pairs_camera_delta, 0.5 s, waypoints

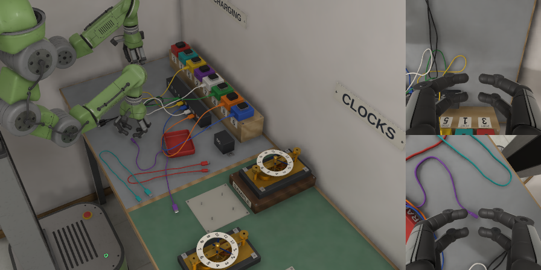R -264 -5 1652, -13 78 62, -96 -24 10, 16, tips 18 -16 130, 18 16 130, -18 16 130, -18 -16 130. L -283 -302 1849, 0 74 68, -49 -59 64, 15, tips 18 16 131, 18 -16 131, -18 -16 130, -18 16 130. Base. Camera 1966, -1 -74 -68

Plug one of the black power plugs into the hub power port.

R: position x=-40 y=-95 z=+103 rotation rx=-8.1 ry=+29.8 rz=+25.7 grip=-1 thumb thumb_x=+0 thumb_y=-1 thumb_z=+0 index index_x=+0 index_y=+1 index_z=+0 middle middle_x=+0 middle_y=+1 middle_z=+0 ring ring_x=+0 ring_y=-1 ring_z=+0 | L: position x=+1 y=+0 z=+0 rotation rx=-0.1 ry=+0.0 rz=+0.0 thumb thumb_x=+0 thumb_y=+0 thumb_z=+0 index index_x=+0 index_y=+0 index_z=+0 middle middle_x=+0 middle_y=+0 middle_z=+0 ring ring_x=+0 ring_y=+0 ring_z=+0 | base forward=+0 left=-1 turn_left=+0.0
